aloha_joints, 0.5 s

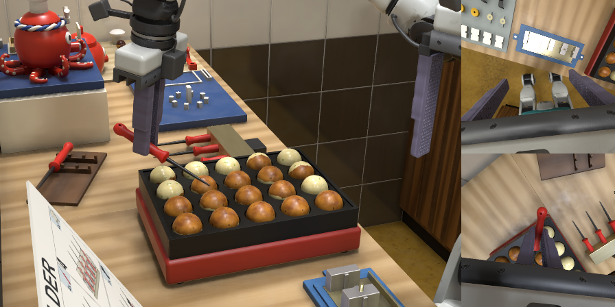R joints -31 124 22 89 -68 78 -99, 465 -483 145, 5 -13 -99, -92 -38 1, 14. L joints 124 12 -91 91 123 -95 80, 373 -3 256, 0 0 -100, 0 -100 0, 128. Torso joints 331. Base. Camera 998 277 571, -62 -66 -43, -73 68 1
[2.161, 0.213, -1.586, 1.591, 2.150, -1.666, 1.402, 1.00, -0.541, 2.168, 0.391, 1.553, -1.193, 1.356, -1.728, 0.11, 0.331, 0.000, 0.000, 0.000]

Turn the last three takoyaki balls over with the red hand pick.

[2.161, 0.212, -1.586, 1.590, 2.151, -1.666, 1.402, 1.00, -0.559, 2.173, 0.398, 1.527, -1.189, 1.346, -1.745, 0.00, 0.331, 0.000, 0.000, 0.000]
